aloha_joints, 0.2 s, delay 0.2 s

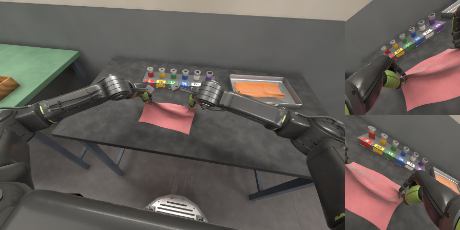R joints 69 23 -78 104 -145 81 -97, 516 2 77, 3 17 -98, 100 -3 3, 0, tips 15 39 124, 17 53 125, 7 45 64, -10 43 57, -22 42 52. L joints 56 55 -64 115 40 -63 63, 517 191 78, 11 -17 -98, -99 2 -11, 0, tips 15 -39 124, 16 -53 125, 6 -45 64, -10 -42 58, -21 -41 52. Torso joints 430. Base. Head 10 52. Camera 97 14 542, 60 10 -79, 17 -99 0
[0.979, 0.965, -1.122, 2.014, 0.696, -1.102, 1.096, 0.00, 0.015, -0.039, 0.124, 0.016, -0.053, 0.125, 0.006, -0.045, 0.064, -0.010, -0.042, 0.058, -0.021, -0.041, 0.052, 1.198, 0.400, -1.365, 1.809, -2.529, 1.416, -1.695, 0.00, 0.015, 0.039, 0.124, 0.017, 0.053, 0.125, 0.007, 0.045, 0.064, -0.010, 0.043, 0.057, -0.022, 0.042, 0.052, 0.430, 0.000, 0.000, 0.000, 0.167, 0.908]

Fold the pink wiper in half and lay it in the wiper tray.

[0.973, 0.962, -1.123, 2.014, 0.687, -1.100, 1.100, 0.00, 0.016, -0.045, 0.122, 0.017, -0.047, 0.123, 0.006, -0.045, 0.064, -0.010, -0.042, 0.057, -0.021, -0.040, 0.053, 1.195, 0.399, -1.368, 1.812, -2.534, 1.417, -1.691, 0.00, 0.015, 0.044, 0.122, 0.017, 0.048, 0.123, 0.007, 0.045, 0.064, -0.011, 0.043, 0.057, -0.021, 0.041, 0.051, 0.430, 0.000, 0.000, 0.000, 0.167, 0.908]
